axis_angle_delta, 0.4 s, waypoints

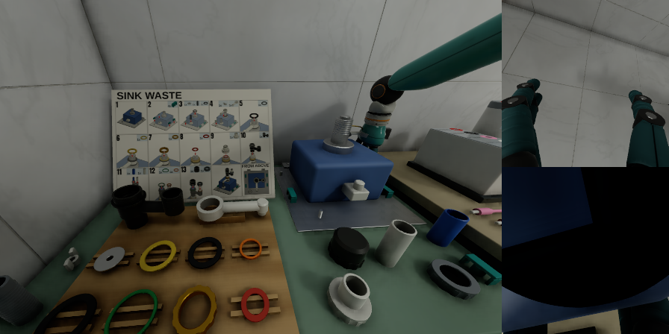R 457 -593 15, 1 -4 -100, 82 -57 3, 18, tips 0 -20 145, 12 29 147, -12 2 139. L 357 34 901, 91 40 -10, 0 -22 -97, 126, tips 0 75 145, 12 -74 147, -12 -74 147. Base. Head -27 29. Camera 186 -42 283, 78 -40 -48, -46 -89 0

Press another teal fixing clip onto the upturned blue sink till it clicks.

right position: 0.0 0.0 -0.3; gripper: 0.4; thumb: 0.0 2.1 -0.8; index: 0.0 -3.6 -1.4; middle: 0.0 -0.1 0.1
left position: 0.0 0.0 0.0
base: 0.0 0.0 0.0
